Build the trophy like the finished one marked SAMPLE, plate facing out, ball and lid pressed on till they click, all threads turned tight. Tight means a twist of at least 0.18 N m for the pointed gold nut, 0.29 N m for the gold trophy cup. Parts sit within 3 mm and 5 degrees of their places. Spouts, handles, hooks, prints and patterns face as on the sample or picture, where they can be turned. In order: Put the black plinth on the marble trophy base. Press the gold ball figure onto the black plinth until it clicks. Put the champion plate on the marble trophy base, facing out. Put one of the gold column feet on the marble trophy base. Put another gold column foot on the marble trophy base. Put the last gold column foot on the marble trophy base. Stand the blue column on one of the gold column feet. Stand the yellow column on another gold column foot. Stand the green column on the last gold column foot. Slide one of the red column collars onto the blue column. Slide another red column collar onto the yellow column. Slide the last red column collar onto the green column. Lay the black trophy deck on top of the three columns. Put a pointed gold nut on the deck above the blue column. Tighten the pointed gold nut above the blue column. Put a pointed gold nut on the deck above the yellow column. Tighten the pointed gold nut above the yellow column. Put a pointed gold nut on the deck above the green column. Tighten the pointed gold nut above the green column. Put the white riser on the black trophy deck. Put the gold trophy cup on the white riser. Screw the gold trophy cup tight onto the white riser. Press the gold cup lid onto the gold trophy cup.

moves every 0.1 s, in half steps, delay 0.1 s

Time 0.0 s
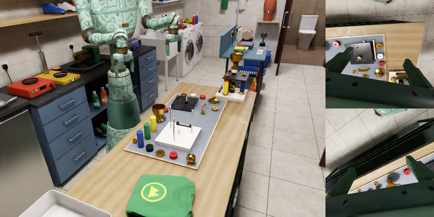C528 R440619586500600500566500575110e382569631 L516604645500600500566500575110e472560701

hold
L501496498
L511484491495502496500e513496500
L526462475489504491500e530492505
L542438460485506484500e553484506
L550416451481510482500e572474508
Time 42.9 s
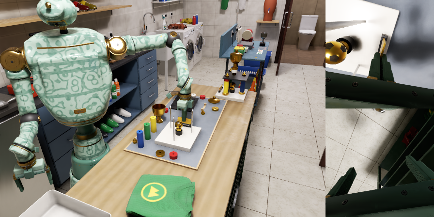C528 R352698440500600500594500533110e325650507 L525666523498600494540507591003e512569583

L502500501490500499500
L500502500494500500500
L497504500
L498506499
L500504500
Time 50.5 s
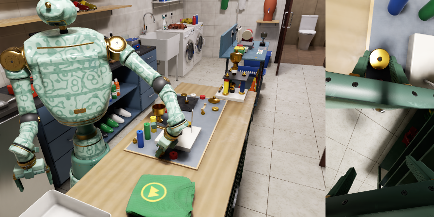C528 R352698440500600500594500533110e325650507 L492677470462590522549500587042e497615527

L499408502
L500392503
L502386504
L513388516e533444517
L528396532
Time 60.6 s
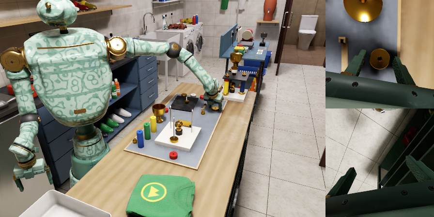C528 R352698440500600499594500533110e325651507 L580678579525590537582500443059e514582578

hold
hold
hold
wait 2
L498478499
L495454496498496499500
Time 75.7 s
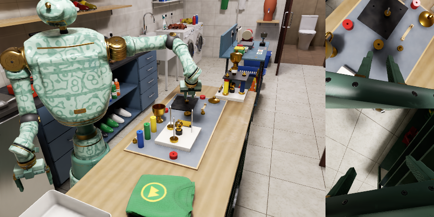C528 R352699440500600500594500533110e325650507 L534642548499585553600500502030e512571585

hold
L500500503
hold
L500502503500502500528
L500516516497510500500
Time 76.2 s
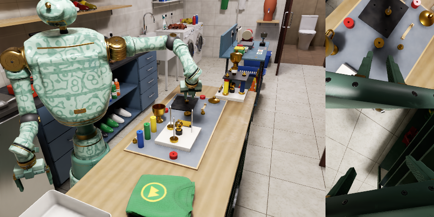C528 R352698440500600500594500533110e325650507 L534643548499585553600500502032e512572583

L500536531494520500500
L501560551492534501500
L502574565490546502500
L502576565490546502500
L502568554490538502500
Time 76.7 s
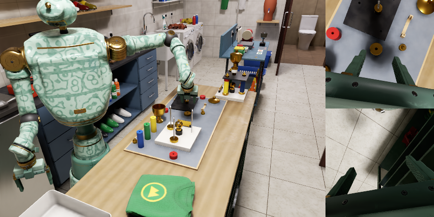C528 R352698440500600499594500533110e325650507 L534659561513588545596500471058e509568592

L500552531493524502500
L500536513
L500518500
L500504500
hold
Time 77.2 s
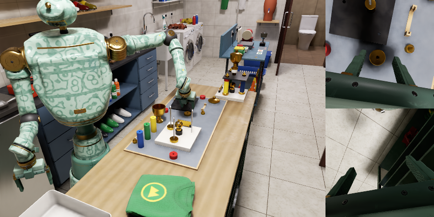C528 R352698440500600500594500533110e325650507 L535667565517589541592500461058e508568593

hold
L500514500
L498530499500502500500
L498538499
L499538502
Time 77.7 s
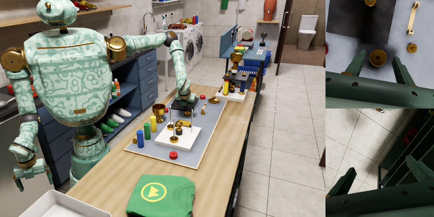C528 R352698440500600500594500533110e325650507 L534672565517589541592500461058e510570590

L499534502
L499526502
L498514499
hold
hold
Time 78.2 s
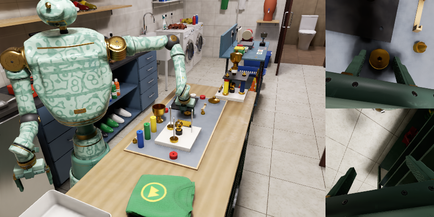C528 R352698440500600499594500533110e325650507 L534678565517589541592500461058e511573587

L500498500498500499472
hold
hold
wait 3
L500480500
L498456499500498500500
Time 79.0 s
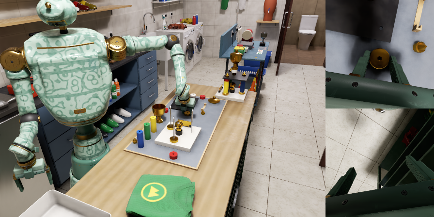C528 R352698440500600499594500533110e325650507 L534678565518590541592500461042e511572588

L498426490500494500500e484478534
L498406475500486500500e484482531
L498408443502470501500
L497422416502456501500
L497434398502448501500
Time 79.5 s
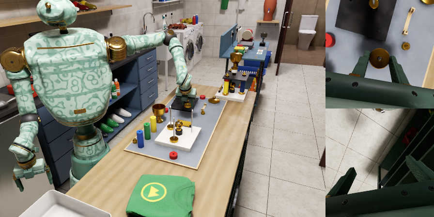C528 R352698440500600499594500533110e325651507 L534657557511590543597499476043e510569590

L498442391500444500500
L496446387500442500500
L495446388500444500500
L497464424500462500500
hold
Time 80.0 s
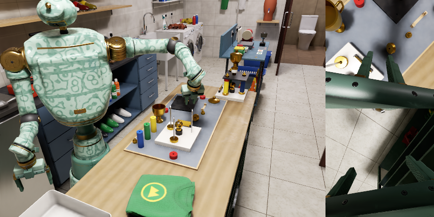C528 R352698440500600499594500533110e325651507 L534642529490590543597500524030e515577571

hold
L502500504500500500524
L507510511
L516522521500502500500
L530540542
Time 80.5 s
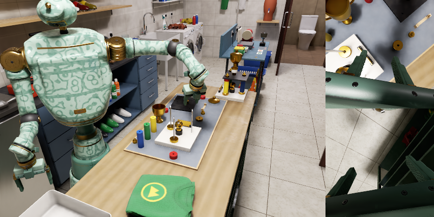C528 R352698440500600500594500533110e325651507 L535643529488590543596500527054e515578572

L541554556500504500500
L549564566500504500500
L549566566498504499500
L545560559498504499500
L534550547498504499500
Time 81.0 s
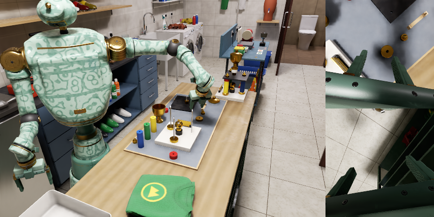C528 R352698440500600500594500533110e325651507 L545657542489590543597500524054e515578575

L519540527
L508530509
L502516501
hold
hold
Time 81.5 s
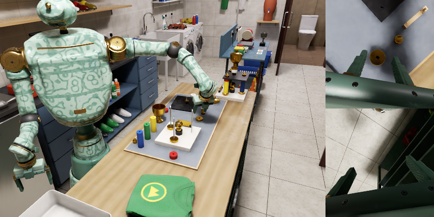C528 R352698440500600500594500533110e325651507 L550667549490590543597500523054e515581573

hold
L500512500
L498528499
L498538499502502501500
L498540499
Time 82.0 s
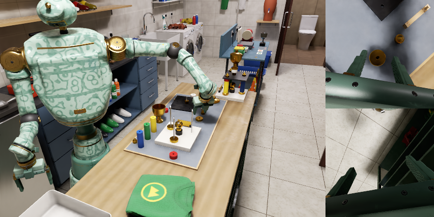C528 R352698440500600499594500533110e325651507 L550671549490590543597500523054e515583571

L500534500
L499526502
L499514502
hold
hold
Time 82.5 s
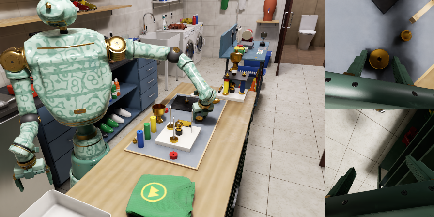C528 R352698440500600499594500533110e325651507 L550678549490590543598500522054e515587569

L500498500501500498476
hold
hold
hold
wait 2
L500478500
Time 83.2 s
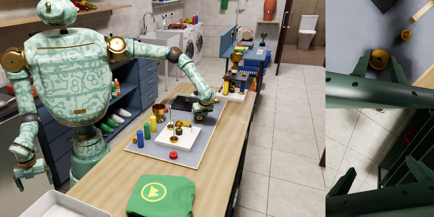C528 R352698440500600499594500533110e325651507 L550678549490589544598500522041e515587568

L498452499
L495420493
L492396485499498502500
L484390463
L475398437
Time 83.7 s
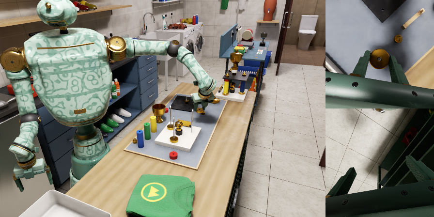C528 R352698440500600499594500533110e325651507 L548656545490590543597500523041e515578575

L466416413
L460432398
L459440394
L459442394
L461446401e502496426
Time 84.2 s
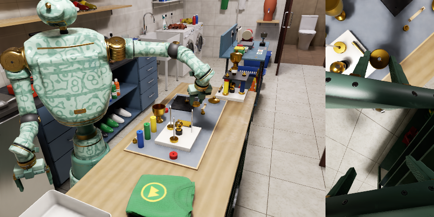C528 R352698440500600499594500533110e325651507 L540639522490590543597500523041e516580566

L466458413e501484428
L478484445
L489510472
L496514492
L498506499
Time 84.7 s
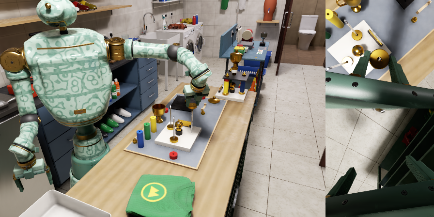C528 R352698440500600500594500533110e325651507 L534634506490589544597500523041e516579552

hold
hold
hold
L499504502
L499508502
L499508502
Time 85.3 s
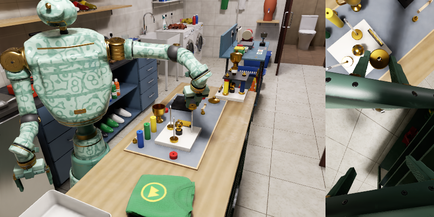C528 R352698440500600500594500533110e325651507 L533635507490590543597500523041e516580551

L500508500
L500508500
L500510500
L499510502
L499510502
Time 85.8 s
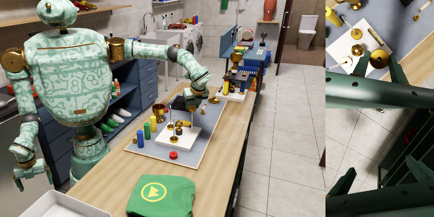C528 R352698440500600500594500533110e325651507 L534637506490590543597500523041e516581551

L500510500
L500508500
hold
hold
L499500502
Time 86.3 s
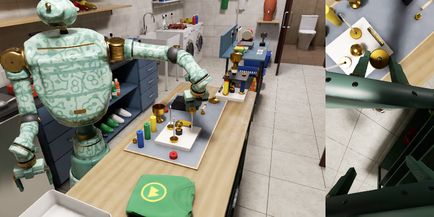C528 R352698440500600500594500533110e325651507 L534640507490590543597500523041e516582551

hold
L500502500
L500516500
L500534500
L499552502
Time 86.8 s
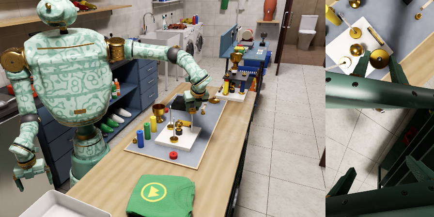C528 R352698440500600499594500533110e325651507 L534642507490590543597500523041e516583551

L499562502
L500566500
L500566500
L500566503
L500564500
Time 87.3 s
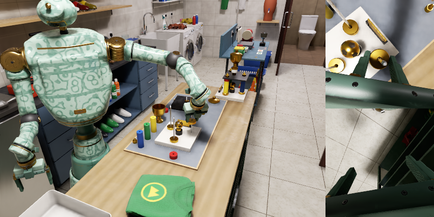C528 R352698440500600499594500533110e325651507 L534660507489589544597500523041e514591548

L500552500
L499536502
L499524502
L500516500
L500508500
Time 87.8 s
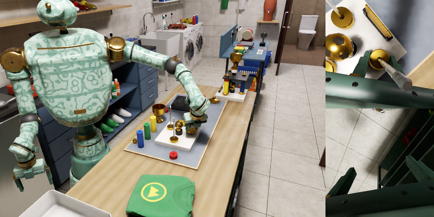C528 R352698440500600499594500533110e325651507 L533671507490590543597500523041e512595545

hold
hold
L499500502500500500513
hold
hold
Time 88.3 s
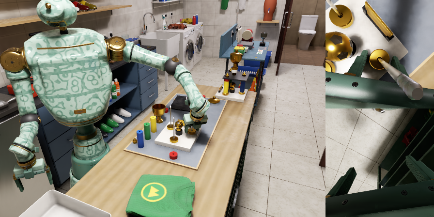C528 R352698440500600500594500533110e325651507 L533671507490590543597500523054e512596545

hold
L500488500
L500468500
L500438500
L500408500
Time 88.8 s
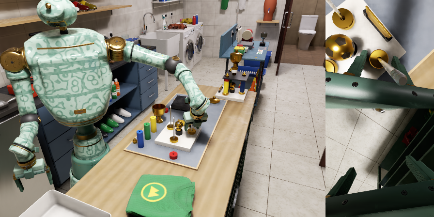C528 R352698440500600500594500533110e325651507 L534667507490590543597500523054e513594546

L499386502
L497376500
L485380496500500500493
L461394488498500499500
L430430480497500500500e503460505
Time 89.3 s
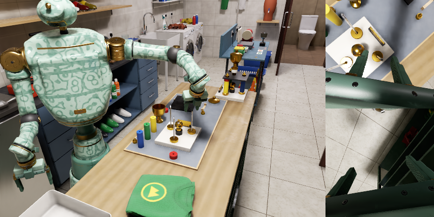C528 R352698440500600500594500533110e325651507 L531637506491590542597500522047e516582552

L403482472494500500500e501480496
L387520467494500500500
L382538466493500499500
L381542464493500499500
L382542466492500501500
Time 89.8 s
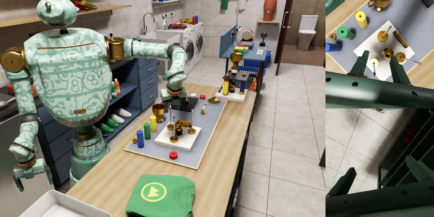C528 R352698440500600500594500533110e325651507 L505637498493592537598499522047e516578550

L381542467492498501500
L379542466492498501500
L388540468493500499500
L401536471493500499500
L426534479494500500500
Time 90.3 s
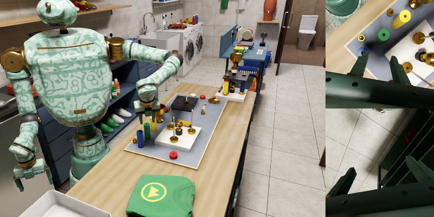C528 R352698440500600500594500533110e325651507 L473648489494595531597499522047e512586534

L459534489496500502500
L483526496
L496512499
hold
hold
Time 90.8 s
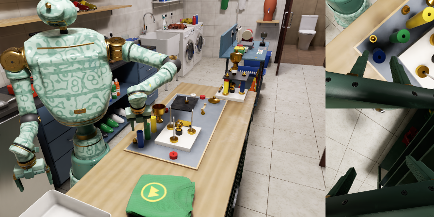C528 R352698440500600500594500533110e325651507 L468654487493595529597500522047e510589531

L500514500
L500530500
L500540500
L500540500
L500534500
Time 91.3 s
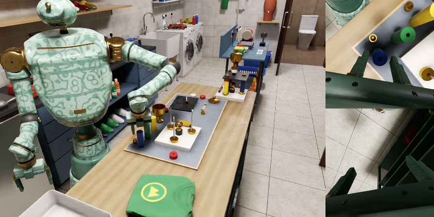C528 R352698440500600500594500533110e325651507 L468661487493595529597500522047e509593531

L500524500
L500514500
hold
hold
L499498502498500499471
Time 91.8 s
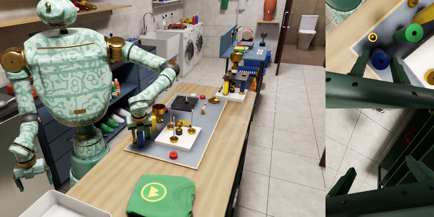C528 R352698440500600500594500533110e325651507 L468665487493595529597500522047e509595531

hold
hold
hold
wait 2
L500480500
L502454501
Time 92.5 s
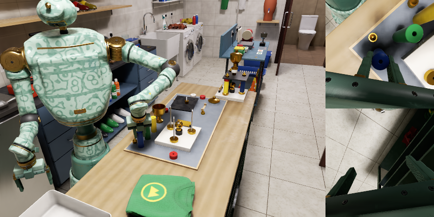C528 R352698440500600500594500533110e325651507 L468665487494596529597500522031e509595531

L506422500
L513398500502504501500
L534392503502512501500
L560396504502518501500
L585412504502524501500
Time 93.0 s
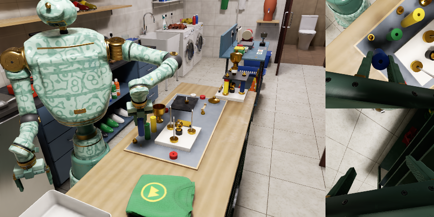C528 R352698440500600500594500533110e325651507 L473642487495596528599500517031e513581535

L601426505501528498500
L608434505501530498500
L610436504501532498500
L601446505501530498500
L585458504501524498500e503474515
